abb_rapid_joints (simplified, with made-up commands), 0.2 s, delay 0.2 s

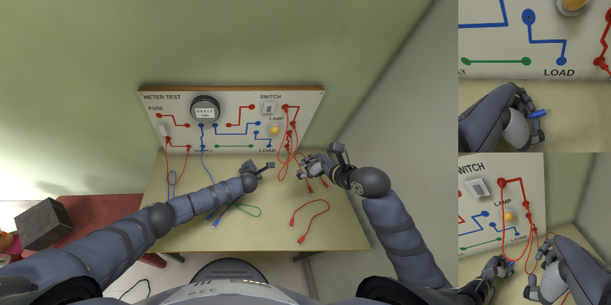R joints -10 37 3 132 36 -71 71, 449 -242 192, 21 62 -76, 85 -50 -17, 16, tips 17 25 106, 18 69 107, 7 44 74, -10 41 66, -21 39 59. L joints 35 -1 -72 65 -11 -53 114, 557 -137 0, 20 -51 -84, -93 -37 0, 7, tips 18 -30 106, 18 -62 108, 6 -43 74, -10 -40 66, -22 -40 59. Torso joints 750. Base. Head 0 52. Camera 125 -1 695, 62 0 -78, 0 -100 0
T_ROB_R: MoveAbsJ [-9.6,37.1,3.4,132.1,36.1,-70.9,70.9], v10, fine, tool0;
T_ROB_R: g_MoveTo 16.5;
T_ROB_R: Set_thumb [17.1,24.9,106.3];
T_ROB_R: Set_index [17.5,69.3,107.5];
T_ROB_R: Set_middle [6.6,43.6,73.7];
T_ROB_R: Set_ring [-10.1,40.5,66.1];
T_ROB_R: Set_little [-21.0,39.3,59.4];
T_ROB_L: MoveAbsJ [35.2,-1.4,-72.3,64.8,-10.5,-52.9,114.1], v10, fine, tool0;
T_ROB_L: g_MoveTo 7.1;
T_ROB_L: Set_thumb [17.6,-30.4,106.5];
T_ROB_L: Set_index [17.8,-61.7,108.0];
T_ROB_L: Set_middle [6.2,-43.1,74.1];
T_ROB_L: Set_ring [-10.1,-40.1,66.0];
T_ROB_L: Set_little [-21.6,-39.6,59.1];
Set_torso [750.0];
Set_base [0.0,0.0,0.0];
Set_head [0.0,51.6];

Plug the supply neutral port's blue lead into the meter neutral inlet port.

T_ROB_R: MoveAbsJ [-9.4,37.1,3.4,132.0,36.2,-71.0,70.9], v10, fine, tool0;
T_ROB_R: Set_thumb [17.3,24.3,106.2];
T_ROB_R: Set_index [17.5,69.6,107.9];
T_ROB_R: Set_middle [6.6,43.4,73.6];
T_ROB_R: Set_ring [-10.1,40.6,66.1];
T_ROB_R: Set_little [-21.1,39.3,59.2];
T_ROB_L: MoveAbsJ [36.0,-1.6,-73.7,63.4,-10.1,-52.1,115.5], v30, fine, tool0;
T_ROB_L: g_MoveTo 0.5;
T_ROB_L: Set_thumb [17.8,-34.6,106.3];
T_ROB_L: Set_index [18.7,-53.9,108.0];
T_ROB_L: Set_middle [6.2,-43.7,73.6];
T_ROB_L: Set_ring [-10.2,-40.2,65.8];
T_ROB_L: Set_little [-21.2,-40.0,59.0];
